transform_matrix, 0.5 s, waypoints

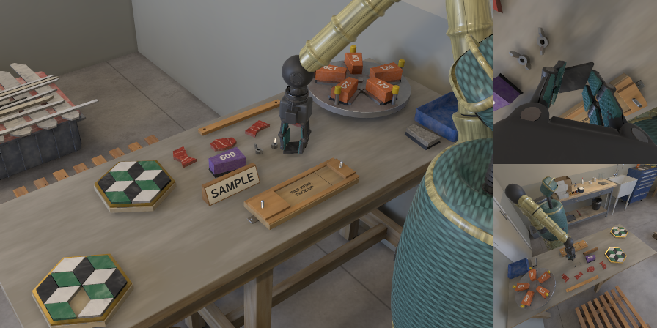R 581 -281 64, -1 0 -100, -100 -9 1, 42. Base. Camera 91 980 1039, 36 -70 -62, -89 -45 0
matrix: 0.088 -0.996 -0.005 0.581 -0.996 -0.088 -0.001 -0.281 0.001 0.006 -1.000 0.064; gripper: 0.042
base: 0.000 0.000 0.000

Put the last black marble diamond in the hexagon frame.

matrix: 0.190 -0.982 -0.003 0.630 -0.982 -0.190 -0.003 -0.217 0.002 0.004 -1.000 0.122; gripper: 0.037
